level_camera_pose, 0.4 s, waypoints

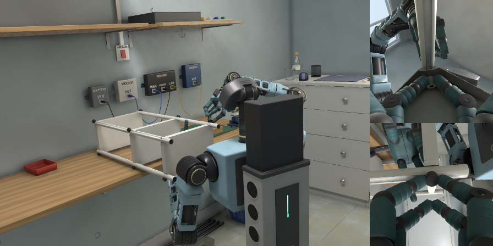R 86 339 1497, -55 62 -57, 68 -7 -73, 12, tips 18 -13 131, 19 15 131, -19 7 128, -19 -4 128. L 51 390 1494, 63 -77 9, -61 -57 -56, 112, tips 19 90 116, 19 -92 115, -19 -11 130, -19 10 133. Base. Camera 1346, -2 23 97, 100 8 0
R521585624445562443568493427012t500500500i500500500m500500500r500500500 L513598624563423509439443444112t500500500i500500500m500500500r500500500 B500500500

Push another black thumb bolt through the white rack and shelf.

R525586622456569442582557506000t500513495i500479490m500491496r500510495 Lt500502498m500508497r500490496
